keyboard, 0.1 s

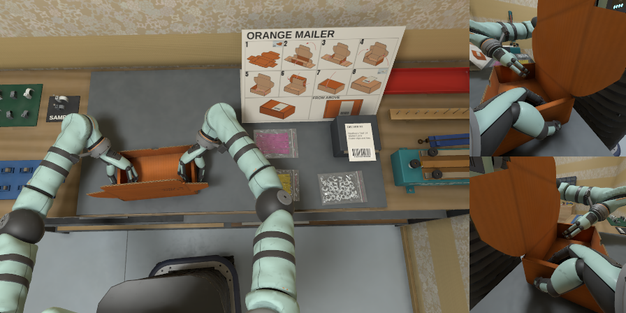R -119 964 212, 10 71 -70, -99 2 -12, 14, tips 17 27 104, 17 52 105, 4 55 103. L -330 970 193, -4 69 -73, -100 -6 0, 14, tips 16 -28 104, 18 -53 106, 3 -55 104. Base. Camera 1808, 0 96 28, 100 0 0

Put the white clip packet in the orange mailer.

R> z25 thumb -1 -2 0 index 0 2 0 middle 0 2 0 L> z26 thumb -1 3 0 index 0 -2 -1 middle 0 -2 0
